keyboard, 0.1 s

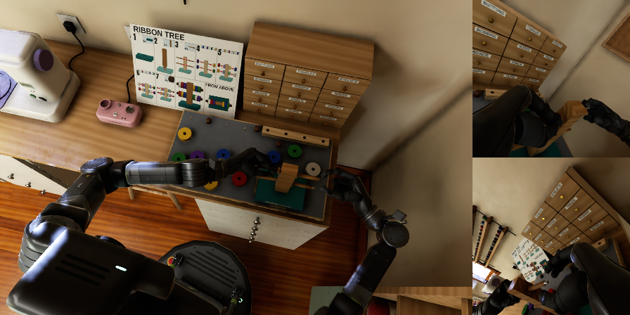R 258 845 279, -97 1 25, 25 7 97, 28, tips 15 25 125, 24 69 126, 7 69 126, -10 40 66, -21 39 59. L 100 847 310, 86 34 -38, -40 1 -91, 0, tips 13 -43 123, 24 -47 125, 6 -53 126, -10 -41 61, -22 -40 55. Base. Camera 1059, 0 92 39, 100 0 0

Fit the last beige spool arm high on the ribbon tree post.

R> x1 L> d1
